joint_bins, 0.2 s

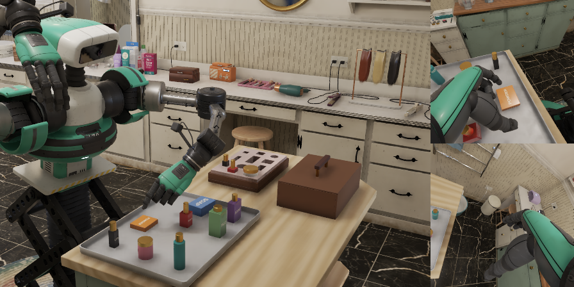R joints 134 62 -71 90 -98 111 -145, 464 -355 429, 0 0 -100, 98 -21 0, 96, tips 15 -12 123, 21 106 124, 4 106 125, -13 107 122, -28 104 102. L joints 97 31 -93 88 133 -65 -24, 429 -31 78, -53 -9 -84, -17 98 0, 54, tips 15 1 124, 15 -93 125, 6 -44 74, -10 -40 66, -22 -40 59. Torso joints 210. Base. Camera 1370 -953 691, -59 74 -32, 78 63 1

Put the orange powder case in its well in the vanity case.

127 129 128 129 128 128 128 255 128 128 128 128 128 128 128 128 128 128 128 128 128 128 128 122 115 124 120 120 139 126 121 128 126 128 128 130 128 128 128 127 128 128 128 128 128 128 129 128 128 128
